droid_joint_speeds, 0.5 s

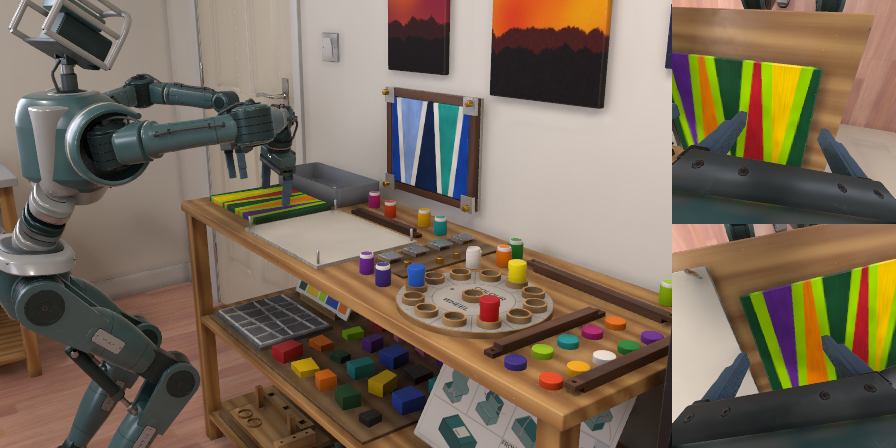R joints 101 40 -102 96 105 -74 53, 485 -141 67, 0 21 -98, 0 98 21, 100. L joints 99 32 -99 95 102 -75 53, 484 84 75, 2 -19 -98, 14 97 -18, 99. Torso joints 263. Base. Camera -380 -1786 541, 52 81 -29, 84 -55 -3

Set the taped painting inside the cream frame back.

[0.00, 0.00, 0.00, 0.00, 0.00, 0.00, 0.00, 0.09, -0.03, 0.00, 0.00, -0.04, 0.04, 0.02, 0.15, 0.10, 0.000, 0.000, 0.000, 0.000]
